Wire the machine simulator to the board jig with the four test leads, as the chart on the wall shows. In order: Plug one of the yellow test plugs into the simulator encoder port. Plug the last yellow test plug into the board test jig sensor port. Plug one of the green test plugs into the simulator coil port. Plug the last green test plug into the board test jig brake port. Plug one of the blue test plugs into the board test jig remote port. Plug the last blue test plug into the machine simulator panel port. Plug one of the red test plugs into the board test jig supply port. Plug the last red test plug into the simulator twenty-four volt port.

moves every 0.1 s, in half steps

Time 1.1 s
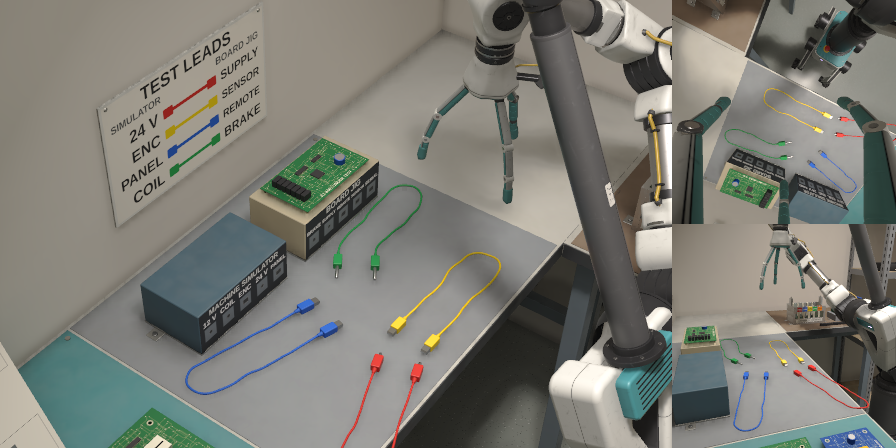C542 R567783607500600500435500424175t500404700i583548700m417548700e642752632

R500498496
R500500496t500506500i495497500m505497500
R500502496t500512500i490494500m510494500
Rt500512500i490494500m510494500
Rt500511500i491495500m509495500
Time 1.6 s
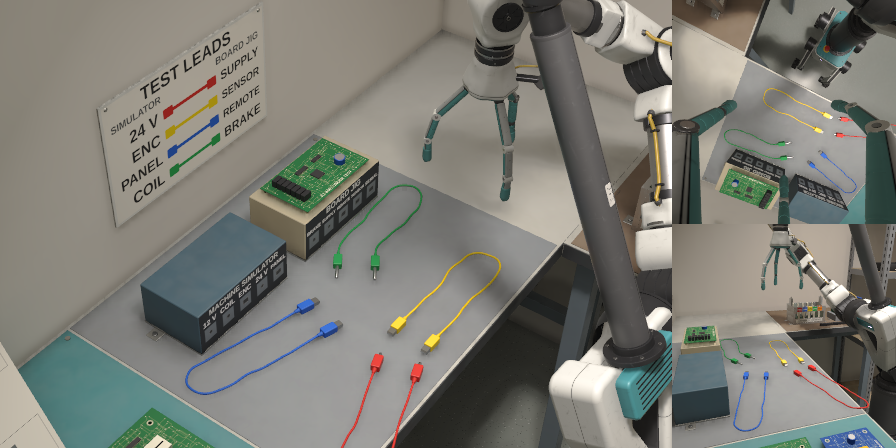C542 R567784607500600499435499424156t500416700i573542700m427542700e642752632

Rt500511500i490495500m510495500
Rt500511500i491495500m509495500
Rt500511500i491495500m509495500
Rt500511500i491494500m509494500
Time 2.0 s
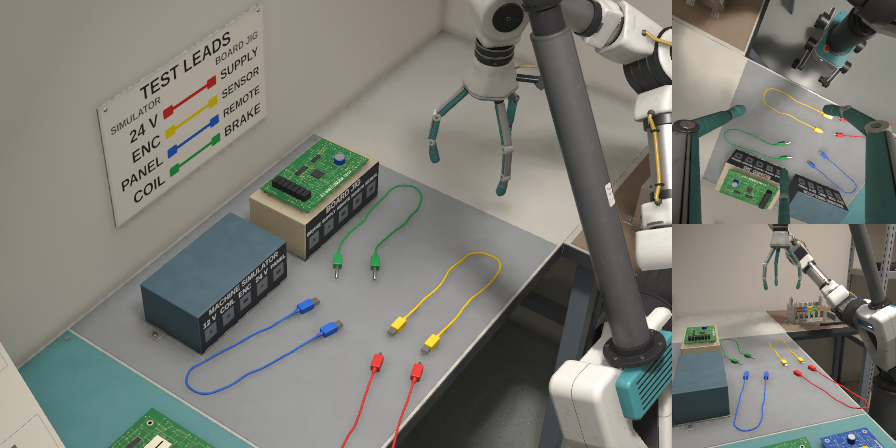C542 R567784607500600499435499424129t500430700i562536700m438536700e642752632

Rt500511500i491494500m509494500
Rt500511500i490494500m510494500
R502496494t500511500i490495500m510495500
Rt500511500i490495500m510495500
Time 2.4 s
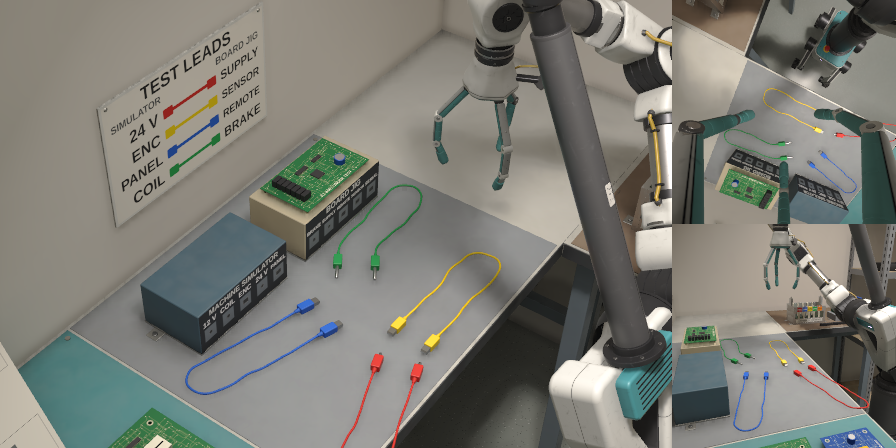C542 R567784607500600499435499424099t500445700i549528700m451528700e642752632

Rt500512500i490494500m510494500
R500498496t500512500i490494500m510494500
Rt500512500i490494500m510494500
Rt500512500i489494500m511494500
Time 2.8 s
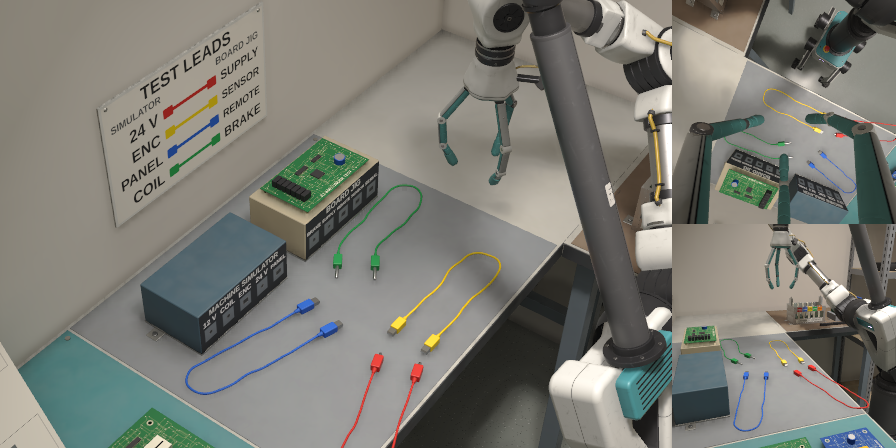C542 R567784606500600499435499424069t500461700i536521700m464521700e642752632

Rt500512500i489494500m511494500
Rt500513500i489494500m511494500
Rt500506500i489494500m511494500
Rt500505500i495497500m505497500
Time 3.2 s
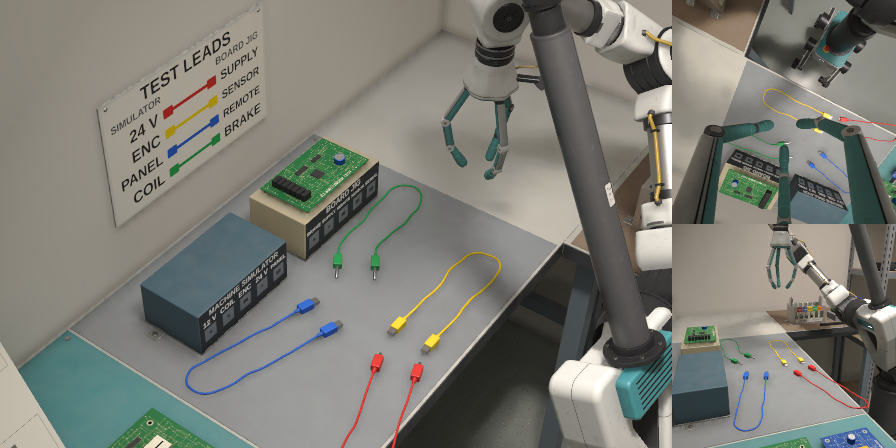C542 R567784606500600499435499424038t500476700i522513700m478513700e642752632

Rt500504499i496498499m504498499e502500504
R500500498t500514496i486492495m514492495
Rt500500499i499499500m501499500e506496504
Rt500496501e506494504
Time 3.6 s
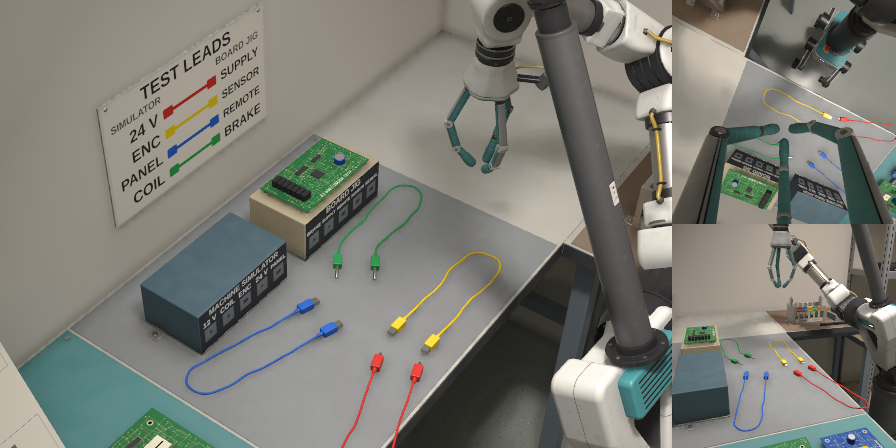C542 R567784606500600500435500424016t500485697i512507697m488507697e642752632

hold
Re508490502
Re510488502
Re512484499
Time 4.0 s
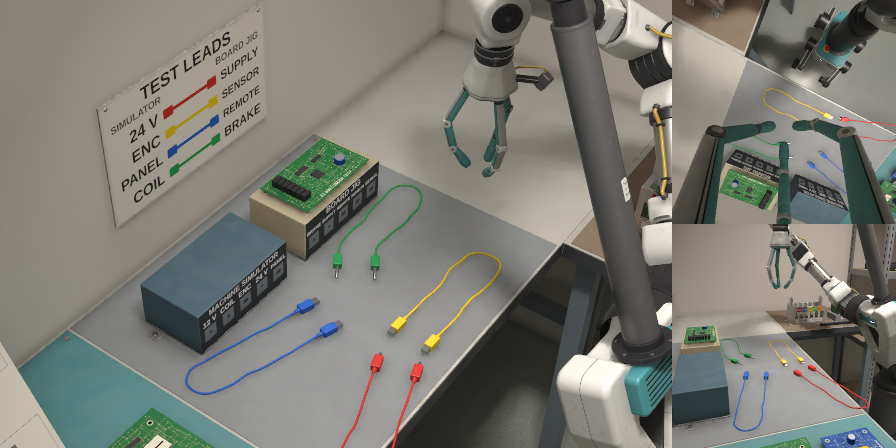C542 R567784607500600500435500424030t500479699i519511700m481511700e644749632

Re512484501
R498500498e510482502
Re512480499
R500500496e512478499
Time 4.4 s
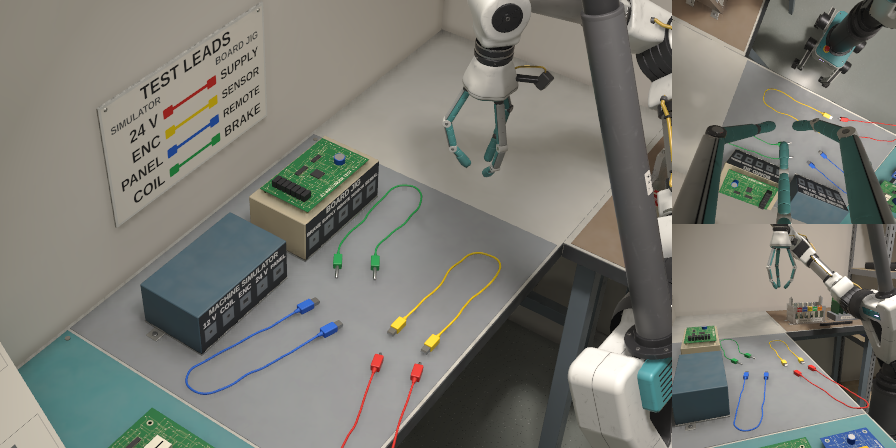C542 R567784606500600499435500424030t500479699i519511700m481511700e646745631

Re514478499
Re514476499
Re514474497
Re514472497
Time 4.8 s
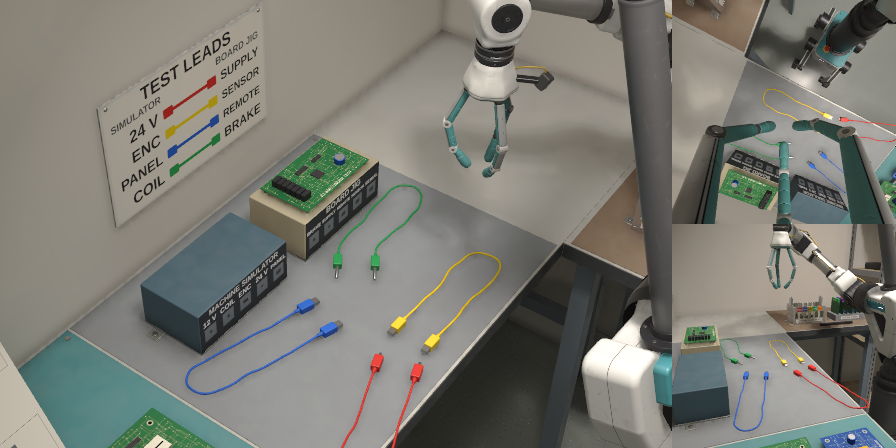C542 R567784606500600499435499424030t500479699i519511700m481511700e648740630

Re514470497
Re514468497
Re514468497
Re512468497
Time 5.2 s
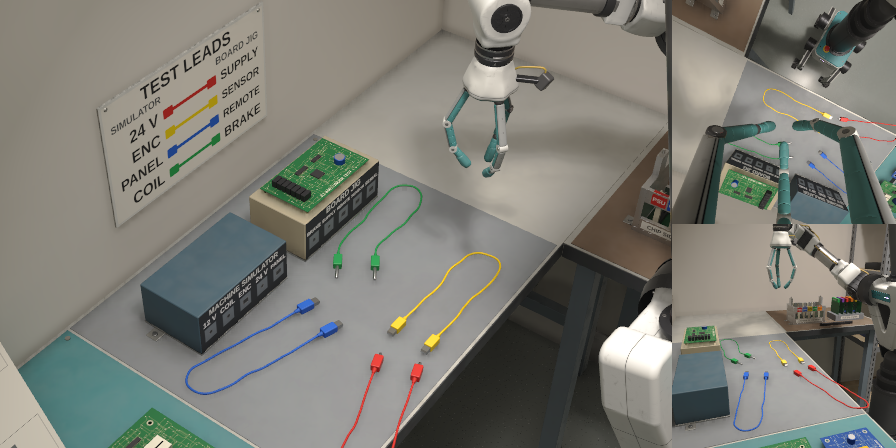C542 R567784606500600499435500424030t500479699i519511700m481511700e650733629

Re512468497
Re512468497
Re510468498
Re510468498
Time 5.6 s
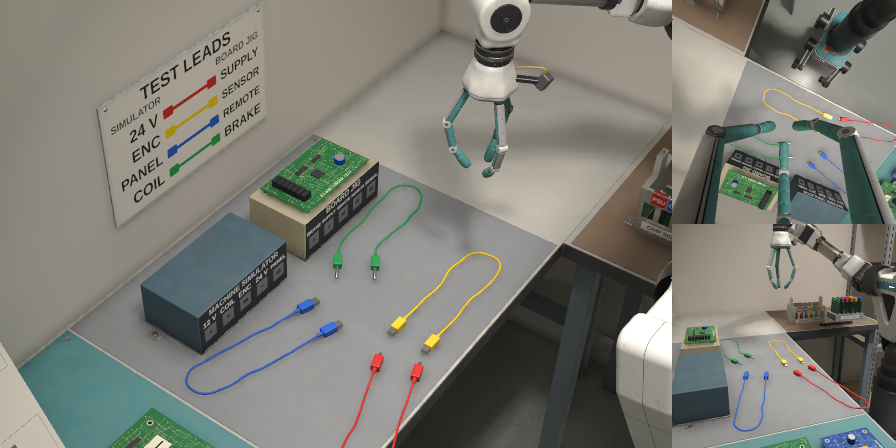C542 R567784606500600500435500424030t500479699i519511700m481511700e652726628

Re510470498
R502498496e508472500
Re508472500
Re508470500
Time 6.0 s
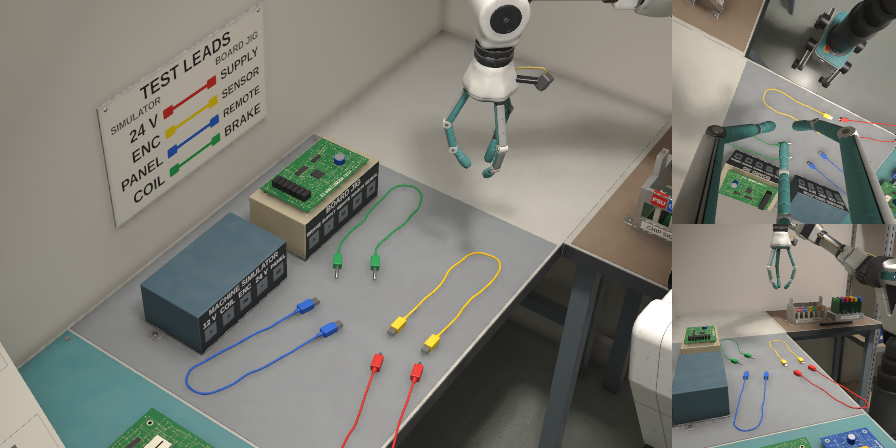C542 R567784606500600500435500424030t500479699i519511700m481511700e653720628

Re506468500
Re506468500
Re506468500
Re504470500
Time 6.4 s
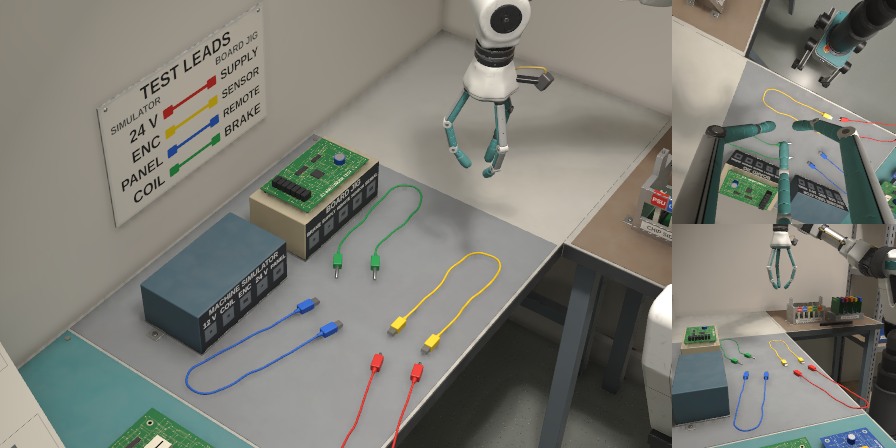C542 R567784606500600499435500424030t500479699i519511700m481511700e654714627

Re504472502
Re504470502
Re502468502
R500496496e502466502
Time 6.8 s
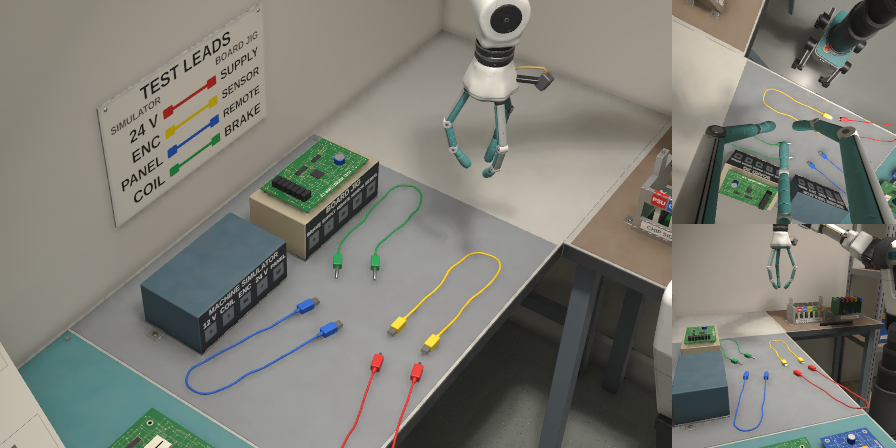C542 R567784606500600499435500424030t500479699i519511700m481511700e654708627

Re502466502
Re500468502
Re500470504
Re500470504
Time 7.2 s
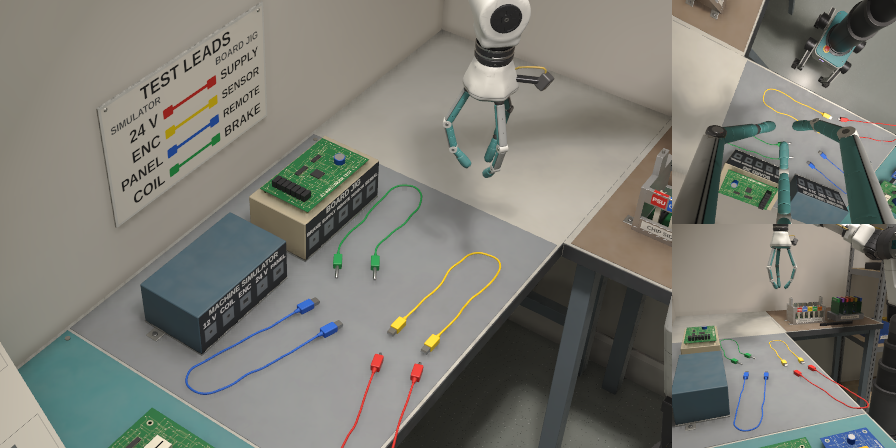C542 R567784606500600499435500424030t500479699i519511700m481511700e653701627

Re500470504
Re500470504
Re498472504
Re498472504
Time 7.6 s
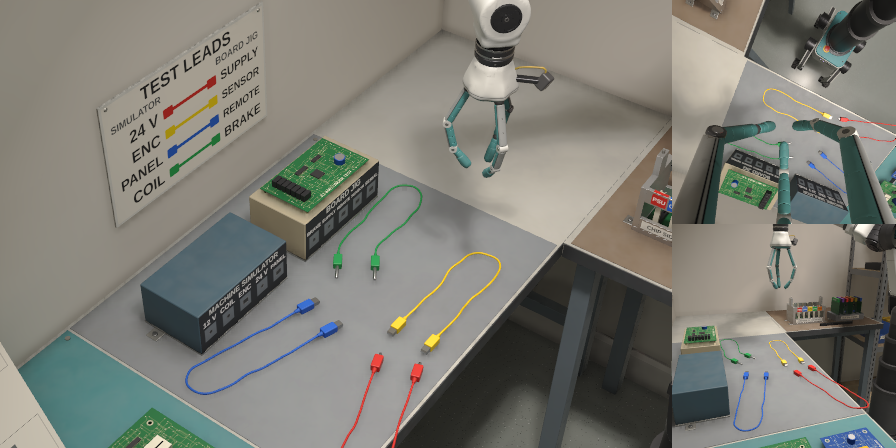C542 R567784606500600500435500424030t500479699i519511700m481511700e652695627

Re498474506
R502496496e498474506
Re498476504
Re498480504
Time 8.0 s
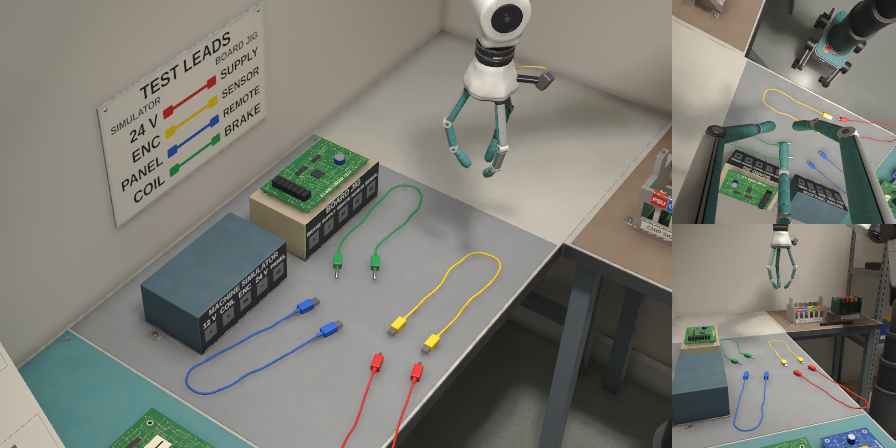C542 R567784606500600500435500424030t500479699i519511700m481511700e651690628

Re498484504
Re498486504
Re498486504
hold
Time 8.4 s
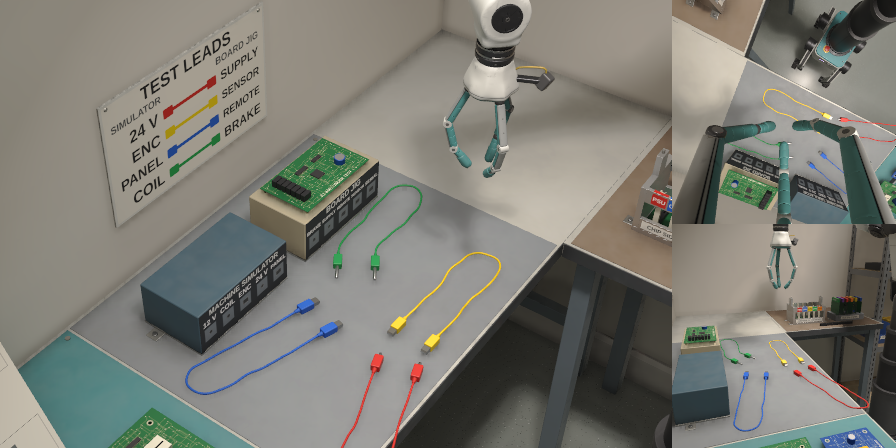C542 R567784606500600500435500424030t500479699i519511700m481511700e650687628

R500496496e500490504
Re498490502
hold
Re502494502
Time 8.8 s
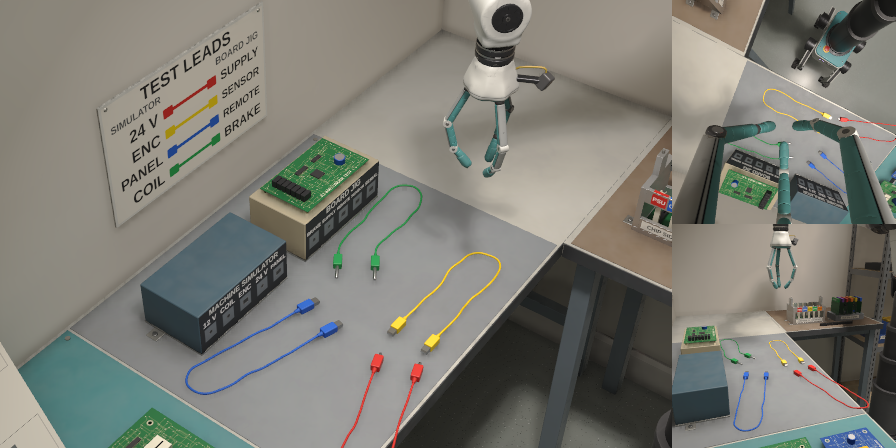C542 R567784606500600500435500424030t500479699i519511700m481511700e649684628

hold
Re502498504
hold
hold
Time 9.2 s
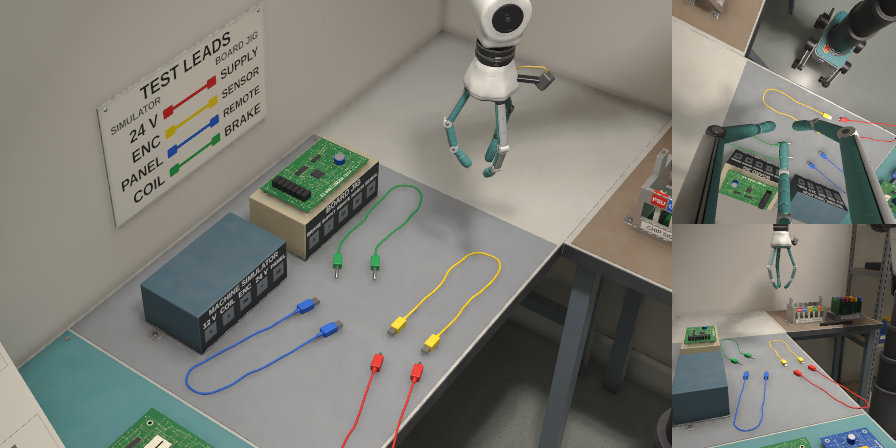C542 R567784606500600500435500424030t500479699i519511700m481511700e649683628

hold
hold
hold
B505505502
B514514504
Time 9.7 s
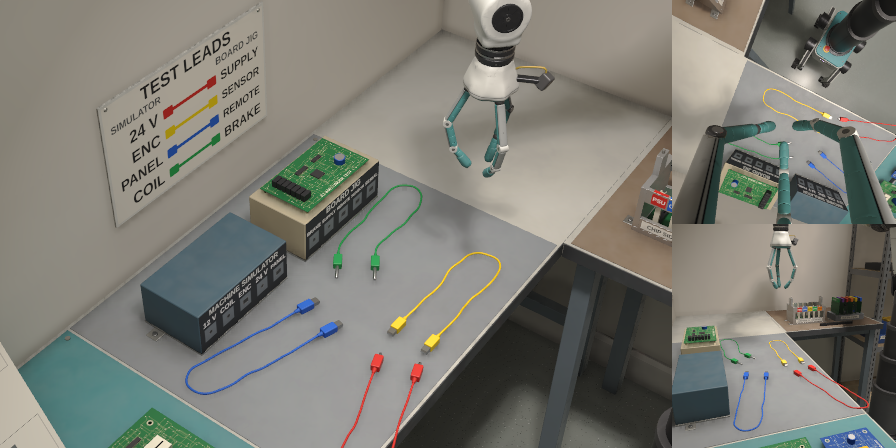C542 R567784606500600500435499424030t500479699i519511700m481511700e648683628

B524525507
B532534510
R487496489 B538540512
B540541513
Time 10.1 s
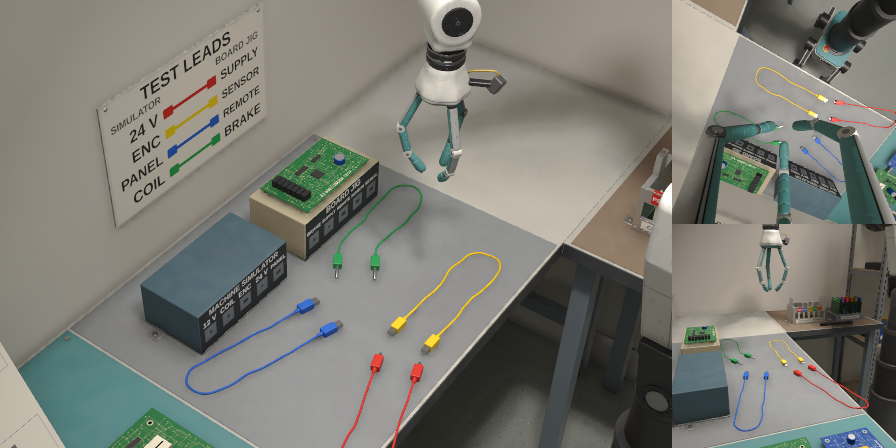C542 R544784602500600499437499422030t500479699i519511700m481511700e623683626

B538539512
B534534511
B527526509
B517516506
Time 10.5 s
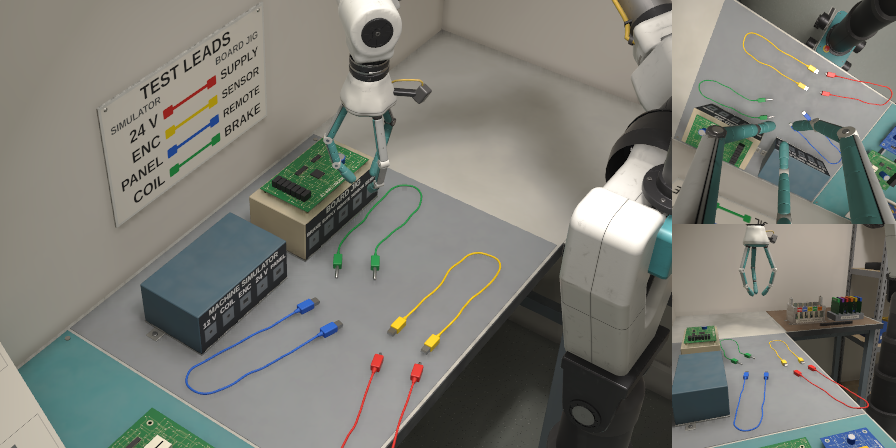C542 R518783596500600500440500420030t500479699i519511700m481511700e599683624

B507506502
hold
hold
hold
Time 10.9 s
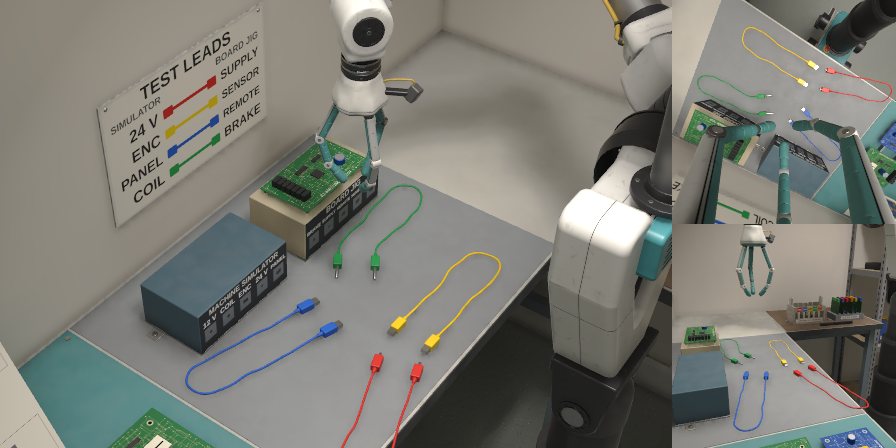C542 R517783597500600500440500420030t500479699i519511700m481511700e598684625

hold
hold
hold
hold
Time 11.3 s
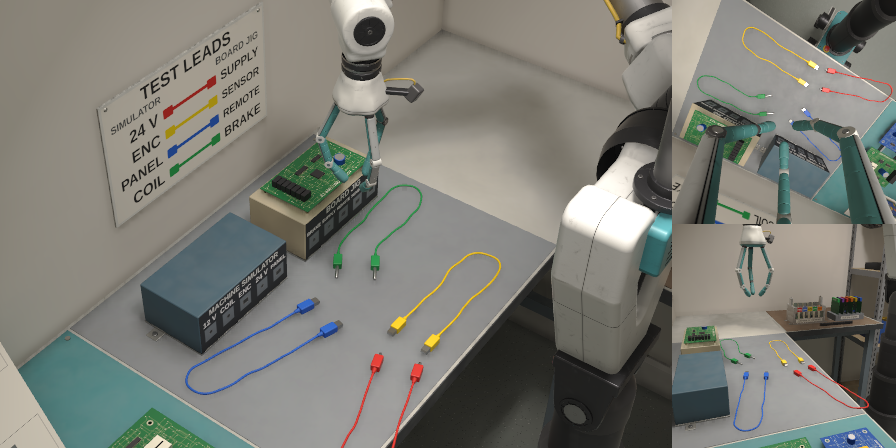C542 R517784596500600499440499420030t500479699i519511700m481511700e597683624

hold
hold
hold
hold
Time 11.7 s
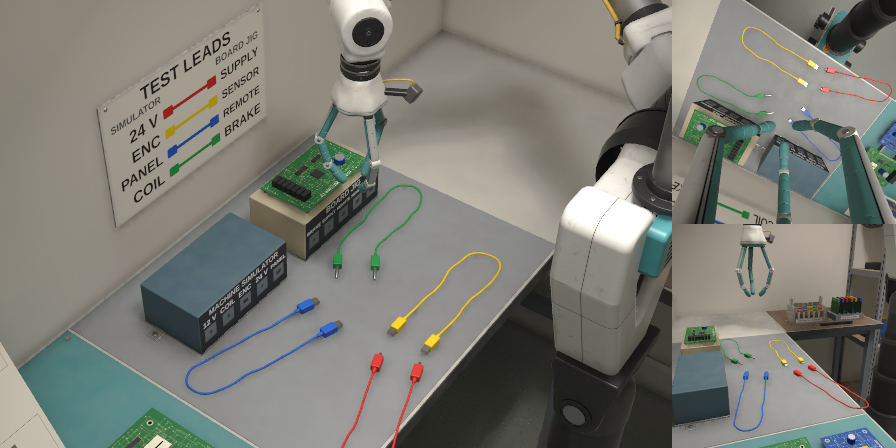C542 R516783596500600500440500420030t500479699i519511700m481511700e596683624

R502500496500498500500
R502502496498494500500
R504506494498488500500
R504510494496484502500
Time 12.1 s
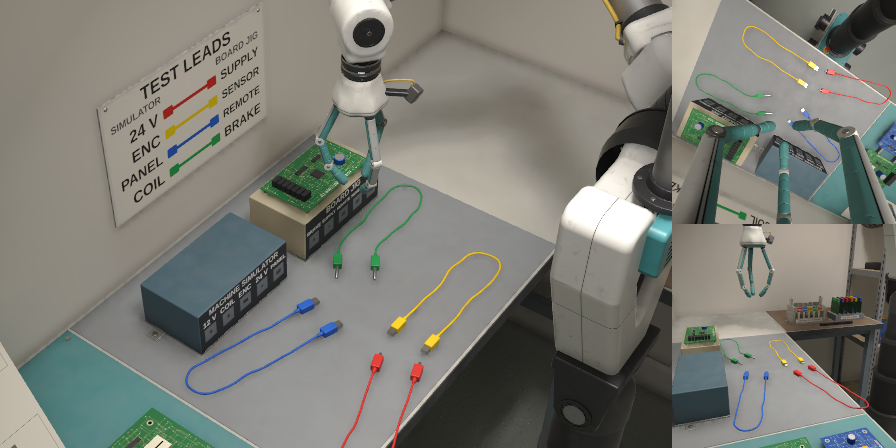C542 R517784596500600499443499418030t500479699i519511700m481511700e597684624

R506514494496478502500e510510506
R508516494494474502500e514512507
R512520491494468502500e514514507
R512524489492464504500e516520509
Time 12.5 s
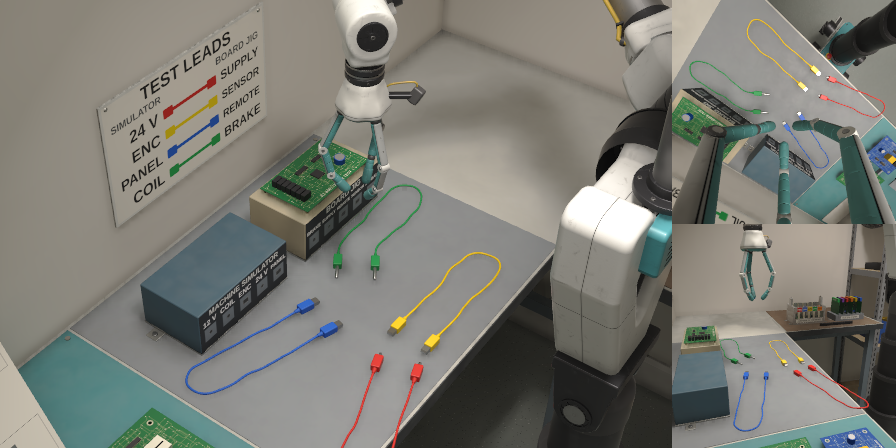C542 R518787595499600495456495410030t500479699i519511700m481511700e598686625

R514528489490460504500e521522511
R516530489490456506500e521526511
R515532487490452508500e523526511
R517534485490448510500e525528511
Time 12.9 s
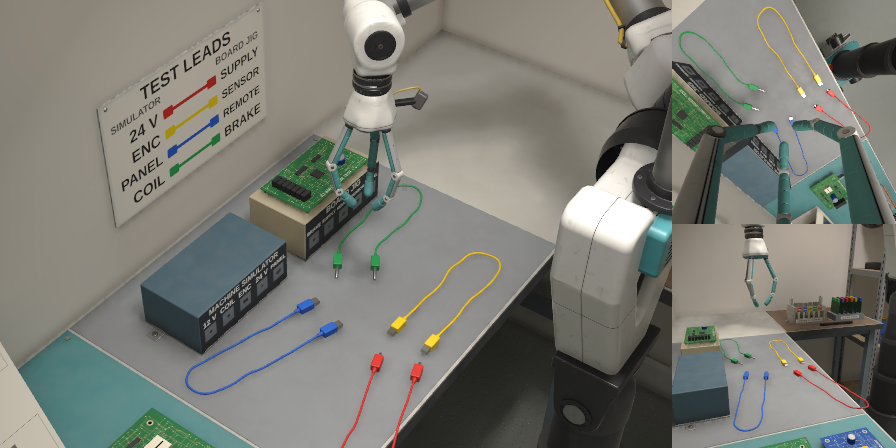C542 R520793593497599489482489402030t500479699i519511700m481511700e601690627

R519536483489444513500e527530511
R521538485489440515500e529530511
R521538485489438517500e531532511
R523540483491438518500e533534510
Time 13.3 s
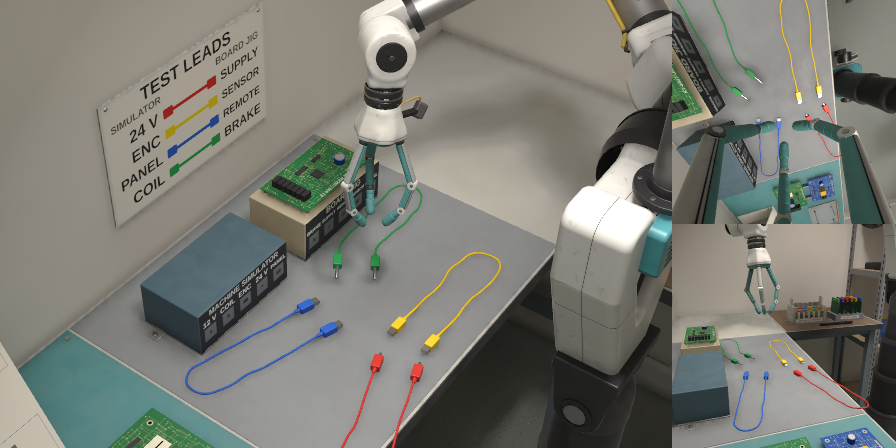C542 R524800591495598481519482403030t500479699i519511700m481511700e606694629

R523540481491436520500e535534510
R525540481491434522500e539532510
R527540481491432524500e536534508
R527540481493432528500e542534508
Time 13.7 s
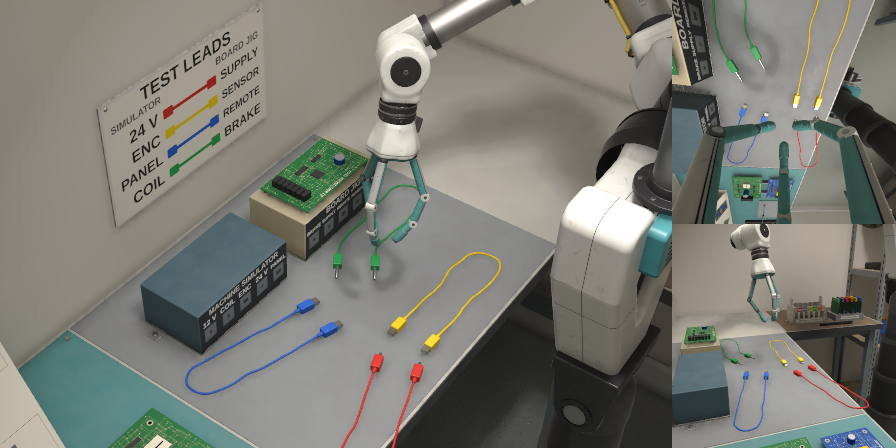C542 R528807587491596472558482420030t500479699i519511700m481511700e611700630

R527540479495434530500e540534506
R529538481496434532500e540534504
R529538479498434532500e540534504
R529536481500436534500e540532502
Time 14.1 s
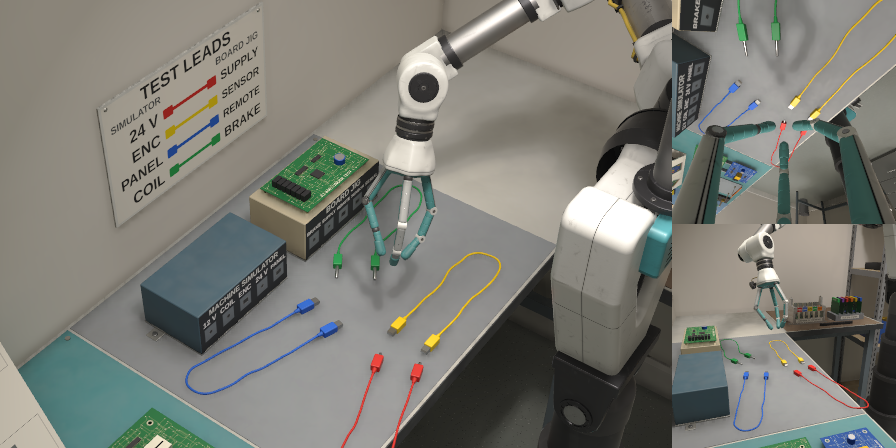C542 R532815584487593464587494451030t500479699i519511700m481511700e617705631

R529536481500438536500e544528502
R529534483502440536500e546530502
R529532483504440536500e542530500
R529530483506442536500e542528498
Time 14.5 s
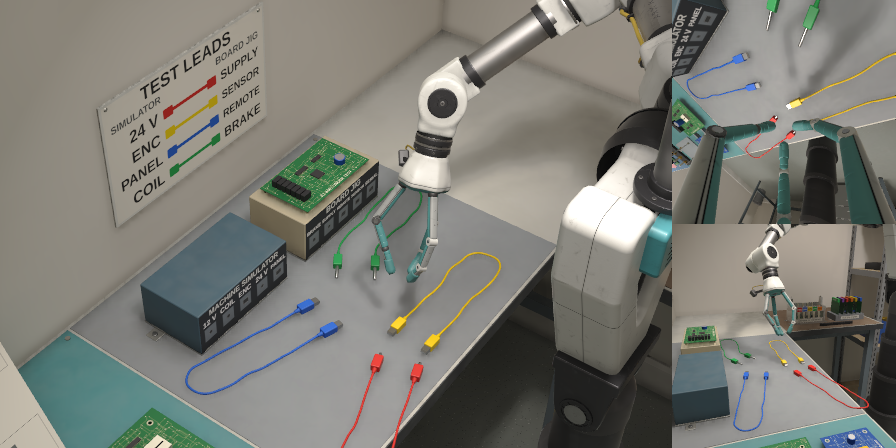C542 R537821581481589459598514487030t500479699i519511700m481511700e624710631

R527528483506446536500e540522498
R527526485508448536500e542522496
R527524485508452536500e540520496
R527522487510454534500e540522494
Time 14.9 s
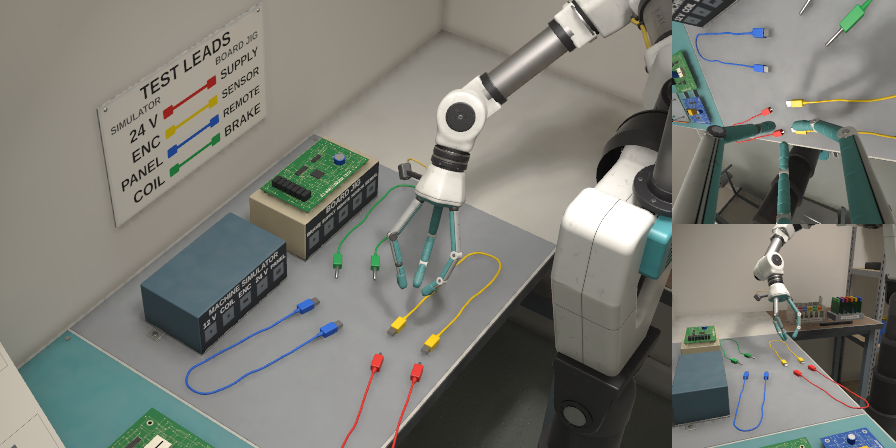C542 R542826578476586455591536519030t500479699i519511700m481511700e630713631

R525522487510458532500e540520494
R523520489511460529500e540518494
R523520489511464527500e532514494
R521516489511466525500e534512494
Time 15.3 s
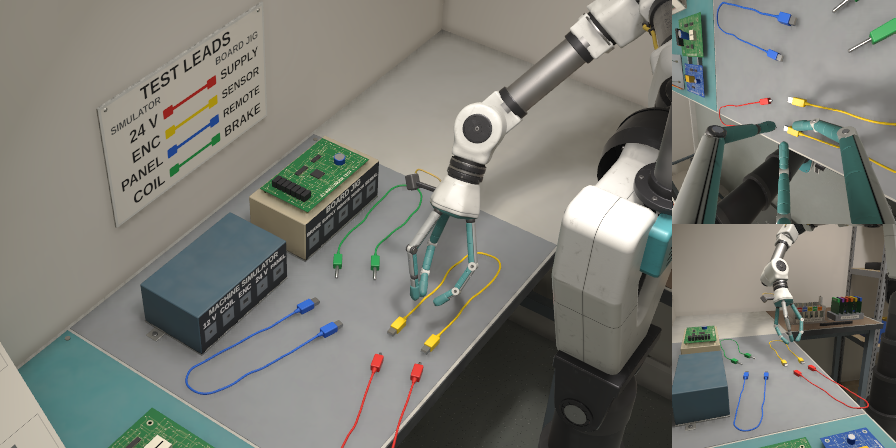C542 R546830577471584454575549543030t500479699i519511700m481511700e635716630

R520514491511470523500e530516493
R518512491509474522500e530516493
R516510493509476518500e526508495
R514508493509480516500e522508495
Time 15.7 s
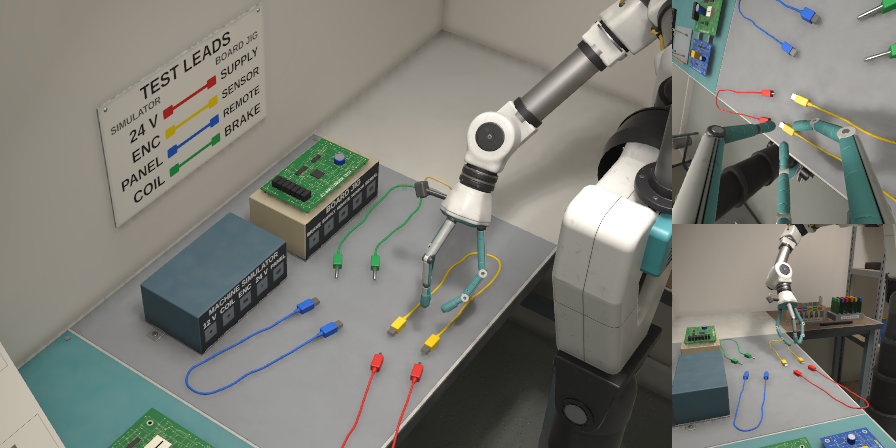C542 R549833575468583453559556558030t500479699i519511700m481511700e639718630

R512506493507484514500e520506495
R510504494504488510500e518508495
R508502494504490508500e514508495
Re512504497
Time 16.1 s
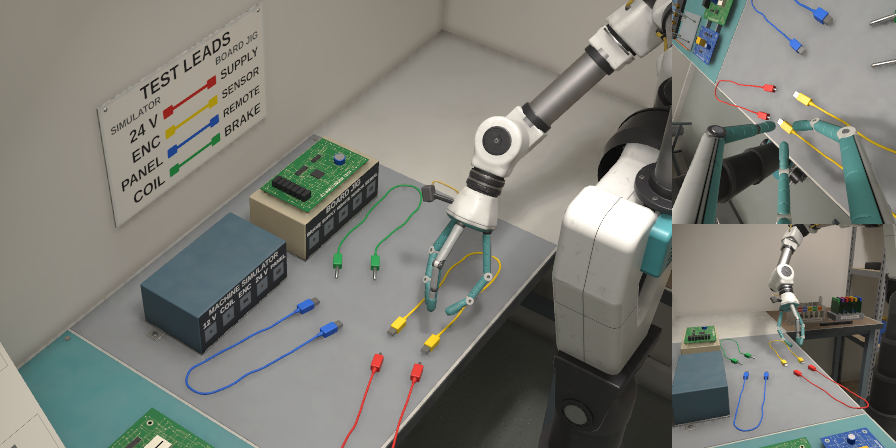C542 R551834575466582453550557565030t500479699i519511700m481511700e642719629

R502500496
hold
hold
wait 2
R497516486
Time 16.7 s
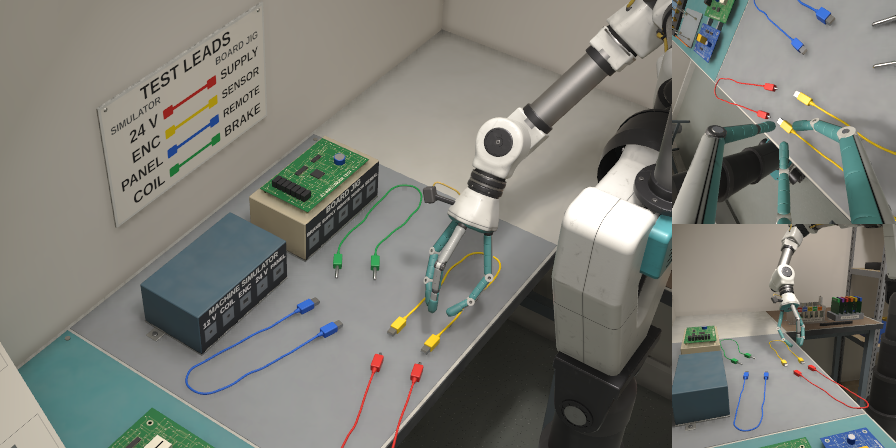C542 R551834575466582454549557566030t500479699i519511700m481511700e642719629

R497536476e488534499
R494550468e486546499
R496552468e488548497
R497544474e488540497
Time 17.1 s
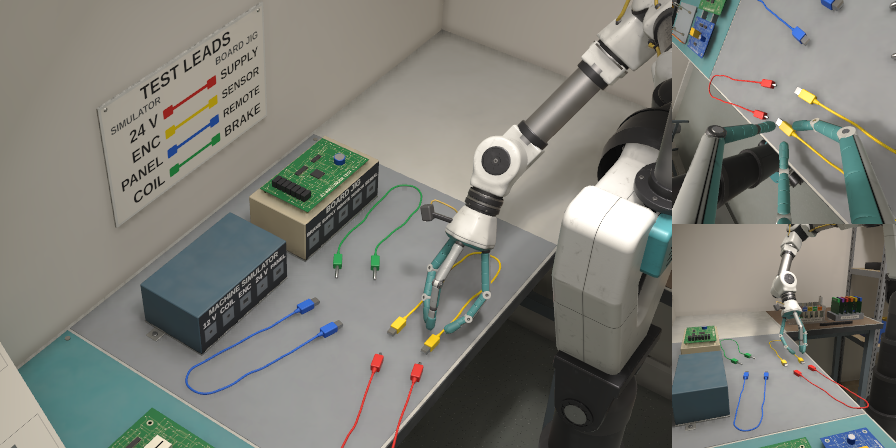C542 R550842571466582453549557566030t500479699i519511700m481511700e638725629

R495532482t500502500i497499500m503499500e496532496
R496522492t500504500i496497500m504497500e504524496
R498514494t500504500i496497500m504497500e508520496
Rt500504500i496497500m504497500e510514496
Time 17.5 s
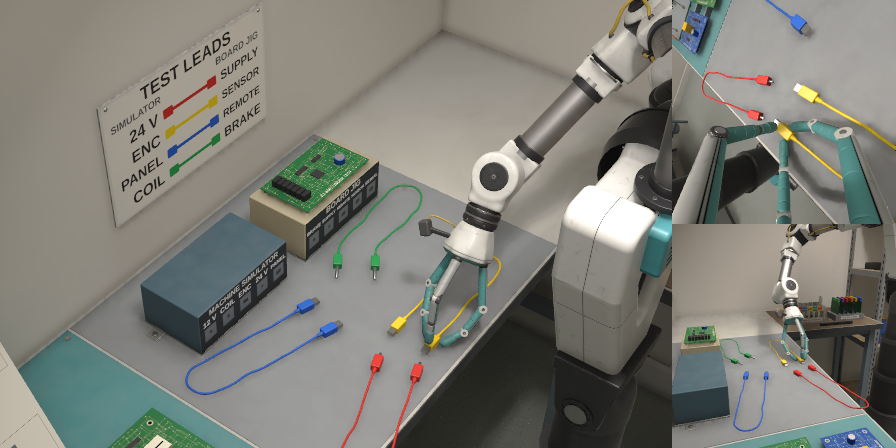C542 R550847569466582453549557566022t500482699i515508700m485508700e636730629

Rt500504500i495498500m505498500
Rt500504500i495498500m505498500
Rt500504501i499500500m501500500
Rt500504500
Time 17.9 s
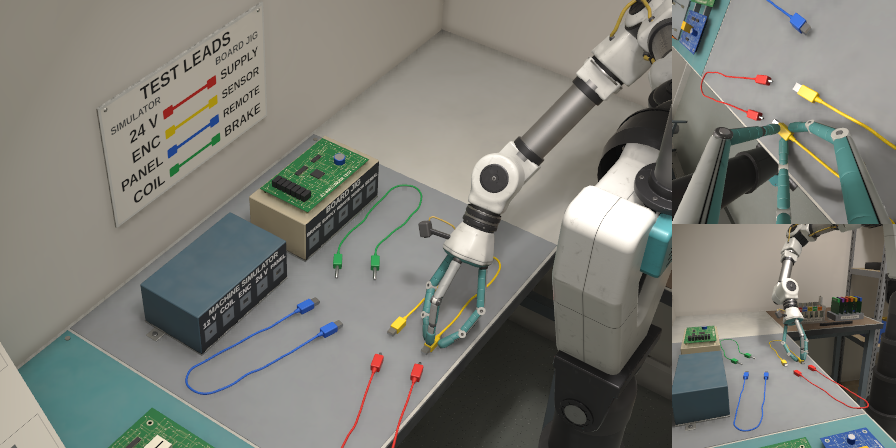C542 R550848569466582454549557566015t500488700i513507700m487507700e637731628

Rt500505500i500501499
Rt500507497i487494495m512494495
hold
Ri488494496
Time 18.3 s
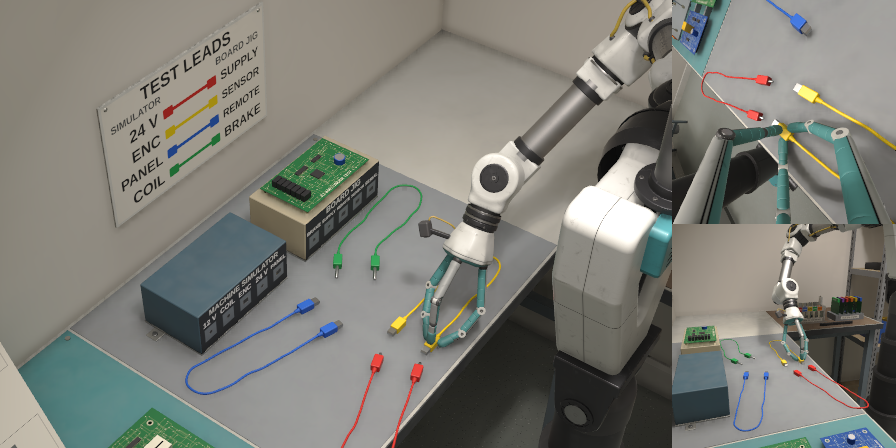C542 R550848569466582454549558566011t500491698i512506699m488505699e637731628

Ri488495496m513495496
Rt500505498i486495495m515495495
Rt500506498i485494495m516494495
Rt500507498i483494494m517494494
R500496498t500508497i481493493m519493493
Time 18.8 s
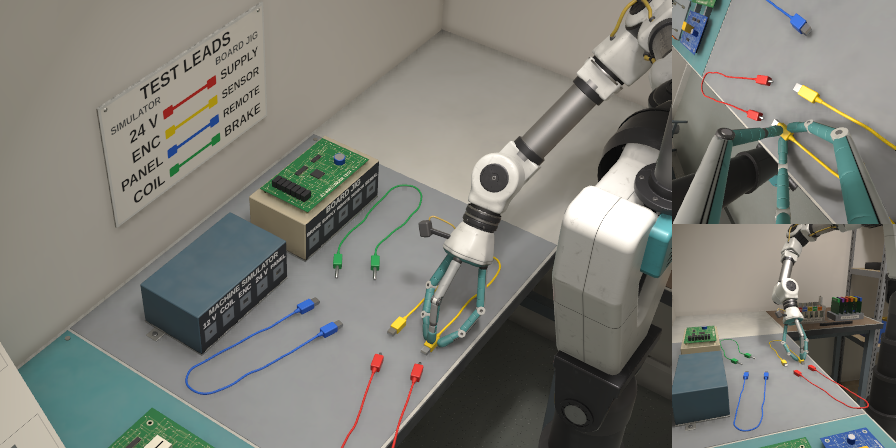C542 R550848569466582454549558566010t500492698i512505699m488505699e637731628

R496480496t500509497i480493492m520493492
R488460497500504502500t500509497i478492492m522493492e518490497
R466442498496518506500i476492491m524492491e528488497
R446434497492536510500t500507498i474491490m526491490e530488497
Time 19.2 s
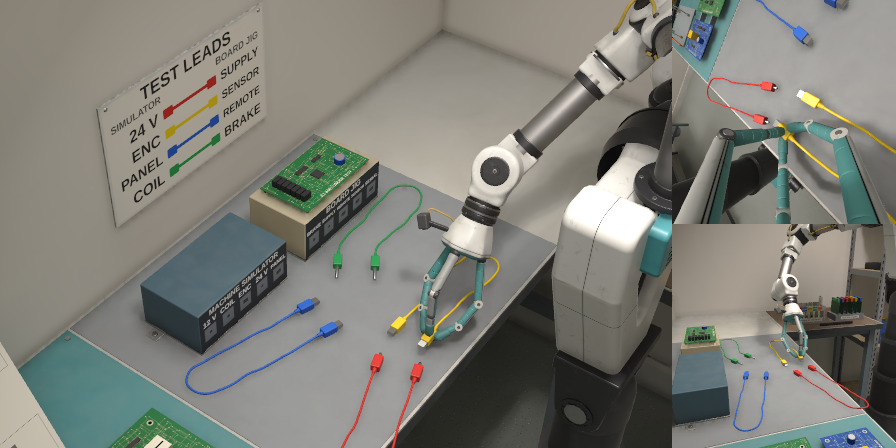C542 R547842569463581454550559564007t500495697i512505699m488505699e639729628

R444448497488544511500t500508497i473491488m528491488
R450464494485546513500t500509497i471490488m529490487
R460478494483544513500t500510496i470490486m531490486
R460482494483544513500t500510496i468490485m532489485
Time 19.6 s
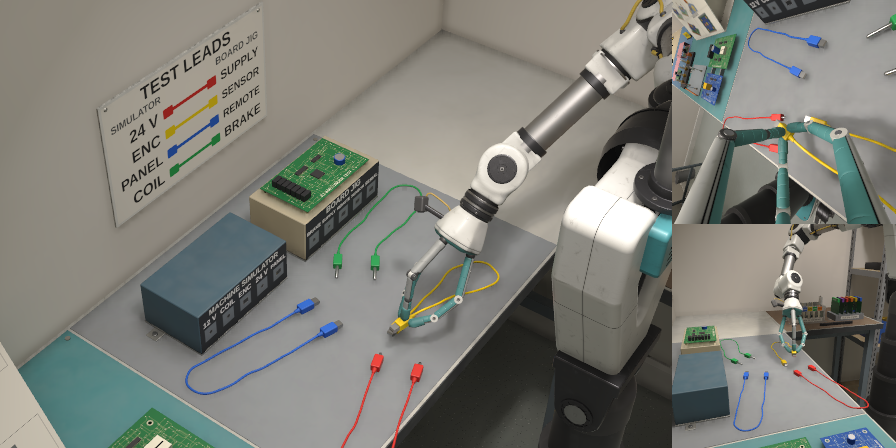C542 R537835569446574460561567543006t500496696i512505699m489505699e641729628

R446484493479552511500t500510496i467489485m534489484
R427482489477562511500i467490485e435490515
R415482490478566507500t500509497i468491486m533491486e411496514
R414488494482566503500e414518506
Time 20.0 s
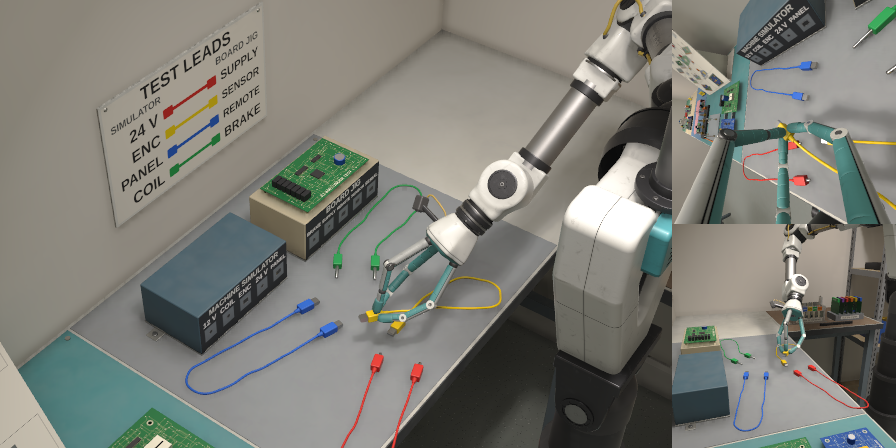C542 R524831570430565472565575510005t500497696i511505699m489505699e631728630

R416494498488564501500t500508498e422540498
R414498498492562498500t500507498i467491486m533491485e423558490
R410502498496560496500e419570482
R408506498500558494500t500506498i467491485e413580472
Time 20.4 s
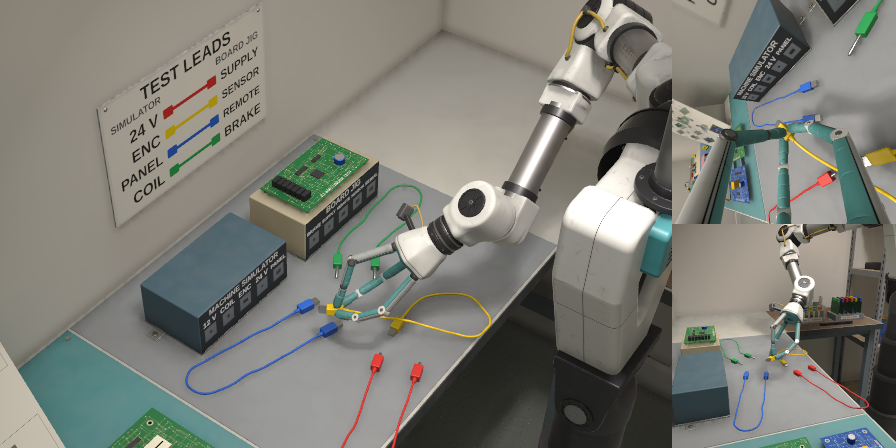C542 R508831572424565496564574480005t500498696i511506700m489506700e615736628

R406510498506556494500e398582463
R404514501514556493500t500505498m534491485e375576450
R400520503524558491500i466492485
R398526507530556491500t500504499
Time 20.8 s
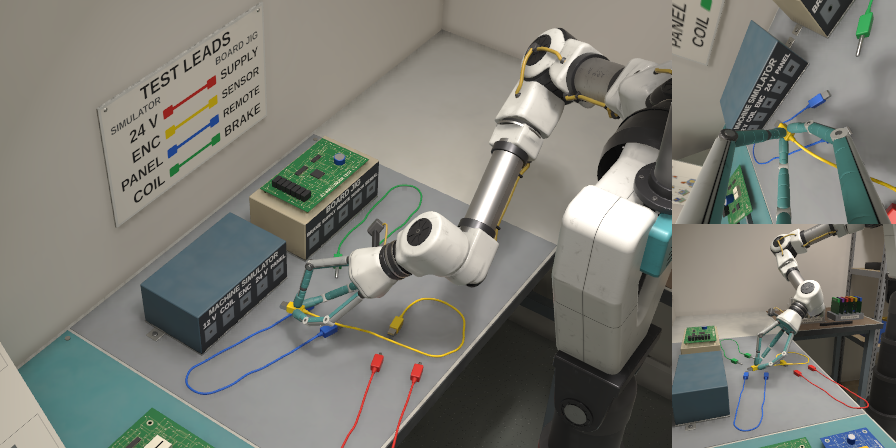C542 R491834575431567526558573464005t500498696i511506699m489506700e593749620

R414530508524542493500
R437528513514524497500m534492484
R467518512t500504499m535492484
R486508507t500503499i465492484
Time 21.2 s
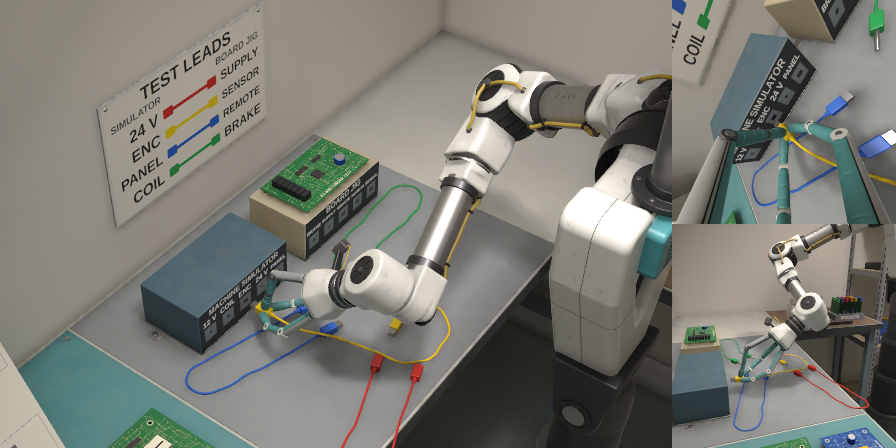C542 R479840578440566545553575461006t500497696i511506699m489506699e577756609

R496500500i465493484
Rt500502499
Rt500502500
hold
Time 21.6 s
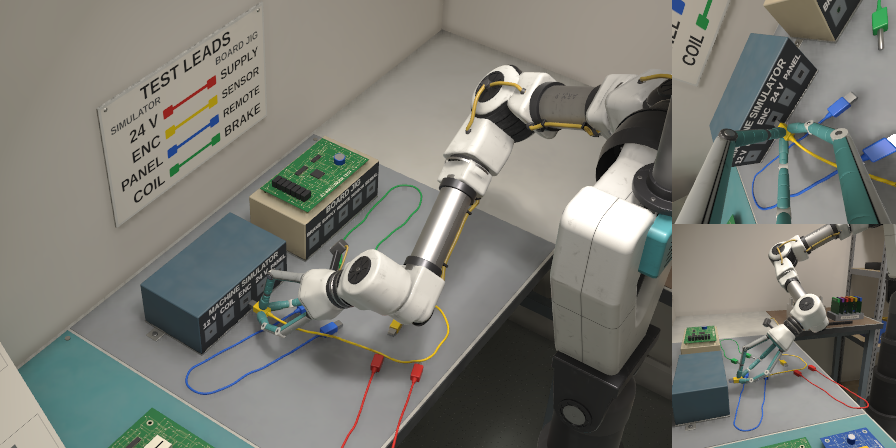C542 R479840579439566545553575461006t500497696i511506699m489506699e577756609

hold
hold
R498498496
hold
hold
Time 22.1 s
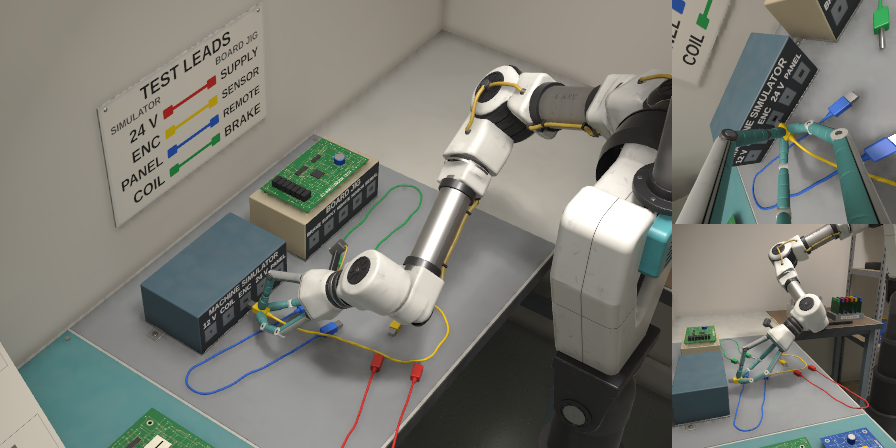C542 R479840578439566545553576461006t500497697i511506699m489506700e576757608

hold
hold
R500498500498500496500
R498496504496500494500t500502500
R494496506
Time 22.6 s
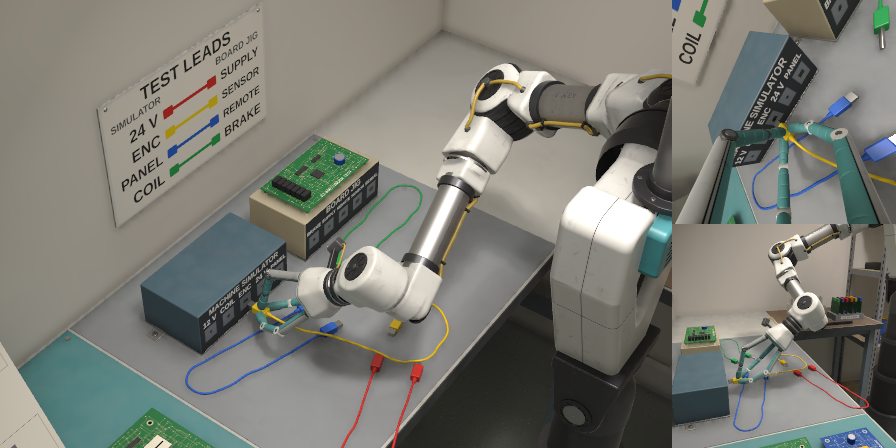C542 R478840579441568544554574460006t500497697i511506699m489506700e576756609

R494496506
R492498506500500498500
R492498506
R492498504
